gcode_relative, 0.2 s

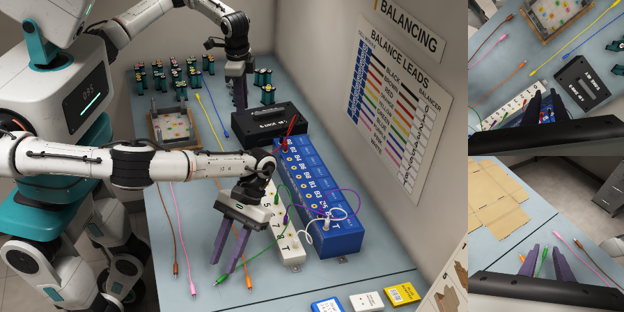R 526 -173 61, -21 -51 -83, -93 38 0, 35. L 458 299 192, 9 0 -100, 0 100 0, 24. Base. Camera 730 -879 982, -19 75 -63, 97 25 0

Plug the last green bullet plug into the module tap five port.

T1 G91 G1 X-0.5 Y-0.4 Z-9.7 A-5.7 B2.2 C8.8 S40.1
